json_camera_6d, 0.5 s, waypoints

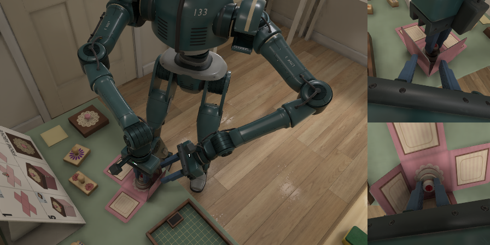R -133 173 905, -6 66 75, -84 -44 32, 22. L -63 158 896, -86 45 24, -21 -74 63, 44. Base. Camera 839, 5 -66 -75
{"right": {"position": [-0.133, 0.173, 0.905], "rotation": [-0.541, 0.608, -0.581, -0.839, -0.438, 0.324], "gripper": 0.022}, "left": {"position": [-0.063, 0.158, 0.896], "rotation": [-0.464, -0.493, -0.736, -0.214, -0.744, 0.633], "gripper": 0.044}, "base": [0.000, 0.000, 0.000]}

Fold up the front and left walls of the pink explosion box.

{"right": {"position": [-0.132, 0.175, 0.909], "rotation": [-0.541, 0.612, -0.577, -0.839, -0.438, 0.323], "gripper": 0.017}, "left": {"position": [-0.069, 0.166, 0.890], "rotation": [-0.464, -0.492, -0.737, -0.215, -0.744, 0.632], "gripper": 0.044}, "base": [0.000, 0.000, 0.000]}
